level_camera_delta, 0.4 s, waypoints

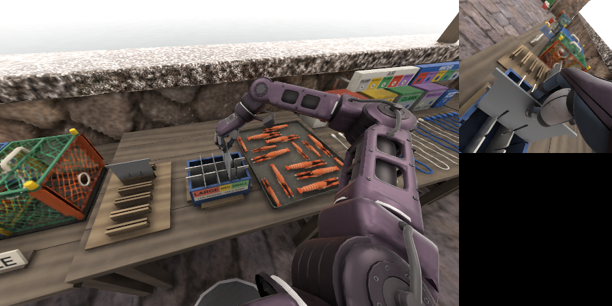R -12 337 372, -7 100 -3, -96 -7 -26, 0, tips 13 35 104, 20 45 105, 5 45 104, -9 36 47, -18 35 42. Base. Head -31 44. Camera 528, 0 69 72, 100 0 0

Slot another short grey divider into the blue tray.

R500543500500500500501t506537474i494479488m498481487r500500500l501499501 B500500500
